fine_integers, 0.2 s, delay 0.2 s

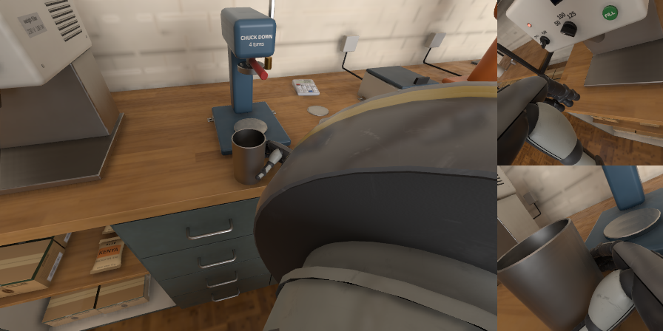R 409 -416 46, 66 67 -34, 71 -70 0, 81, tips 13 -23 96, 18 97 99, 3 98 100, -11 98 97, -24 96 80. L 598 -14 309, 0 0 -100, -100 0 0, 81, tips 13 10 103, 18 -89 104, 3 -90 105, -11 -90 102, -24 -88 86. Camera 201 -71 402, 38 -63 -68, -85 -52 0
40923,-41644,4596,-20886,-8811,-14623,8060,1274,-2278,9640,1751,9682,9915,345,9807,10004,-1053,9842,9735,-2382,9559,8010,59758,-1385,30904,22216,-22210,0,8060,1264,1032,10331,1772,-8902,10426,335,-8952,10525,-1053,-9011,10210,-2358,-8790,8573

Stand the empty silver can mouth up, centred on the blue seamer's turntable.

41604,-40810,4014,-20919,-8827,-14599,8060,1265,-1878,9839,1754,9783,9867,345,9764,10065,-1061,9847,9762,-2395,9553,8022,59748,-1380,30923,22214,-22208,7,8060,1264,1032,10331,1772,-8902,10426,335,-8952,10525,-1053,-9011,10210,-2358,-8790,8572
